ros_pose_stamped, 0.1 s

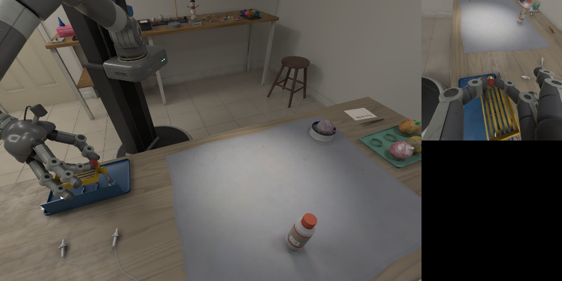R 315 -577 878, 72 24 -65, 40 -91 10, 10, tips 0 -20 176, 30 96 176, 0 14 178, -30 96 176. Base. Camera 770 -785 1273, -27 68 -68, 94 35 -3
pose: {position: {x: 0.3154, y: -0.5775, z: 0.8781}, orientation: {x: -0.884, y: -0.205, z: -0.418, w: 0.041}}
gripper: {position: 0.0103}
thumb: {thumb_x: 0.0000, thumb_y: -0.0196, thumb_z: 0.1757}
index: {index_x: 0.0303, index_y: 0.0961, index_z: 0.1760}
middle: {middle_x: 0.0000, middle_y: 0.0140, middle_z: 0.1777}
ring: {ring_x: -0.0303, ring_y: 0.0958, ring_z: 0.1756}
base: {forward: 0.0000, left: 0.0000, turn_left: 0.000}

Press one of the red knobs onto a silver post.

pose: {position: {x: 0.3223, y: -0.5749, z: 0.8753}, orientation: {x: -0.884, y: -0.204, z: -0.419, w: 0.042}}
gripper: {position: 0.0005}
thumb: {thumb_x: 0.0000, thumb_y: -0.0069, thumb_z: 0.1708}
index: {index_x: 0.0303, index_y: 0.0954, index_z: 0.1759}
middle: {middle_x: 0.0000, middle_y: -0.0051, middle_z: 0.1690}
ring: {ring_x: -0.0303, ring_y: 0.0950, ring_z: 0.1764}
base: {forward: -0.0003, left: 0.0000, turn_left: 0.000}
